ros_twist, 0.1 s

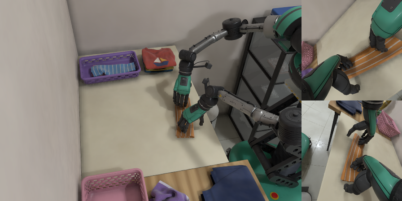R 543 -199 784, -9 -19 -98, 41 89 -21, 55, tips 15 12 125, 20 82 126, 4 82 125, -13 82 121, -28 84 109. L 559 -31 783, -18 2 -98, -98 12 18, 62, tips 15 -9 124, 21 -85 125, 4 -85 125, -12 -86 121, -27 -87 110. Base. Camera 918 780 1772, -14 -70 -69, -98 20 0

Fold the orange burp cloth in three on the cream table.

right_twist: {linear: {x: -0.030, y: -0.003, z: 0.001}, angular: {x: 0.04, y: -0.02, z: -0.30}}
right_gripper: {position: 0.055}
right_thumb: {thumb_x: 0.000, thumb_y: 0.000, thumb_z: 0.000}
right_index: {index_x: 0.007, index_y: 0.003, index_z: -0.011}
right_middle: {middle_x: 0.000, middle_y: 0.000, middle_z: 0.000}
right_ring: {ring_x: 0.000, ring_y: 0.000, ring_z: 0.000}
right_little: {little_x: 0.000, little_y: 0.000, little_z: 0.000}
left_twist: {linear: {x: 0.030, y: -0.006, z: 0.008}, angular: {x: -0.01, y: -0.01, z: -0.23}}
left_gripper: {position: 0.063}
left_thumb: {thumb_x: 0.000, thumb_y: 0.000, thumb_z: 0.000}
left_index: {index_x: 0.000, index_y: 0.000, index_z: 0.000}
left_middle: {middle_x: -0.013, middle_y: -0.008, middle_z: 0.007}
left_ring: {ring_x: 0.000, ring_y: 0.000, ring_z: 0.000}
left_little: {little_x: 0.000, little_y: 0.000, little_z: 0.000}
cmd_vel: {linear: {x: 0.000, y: 0.000}, angular: {z: 0.00}}
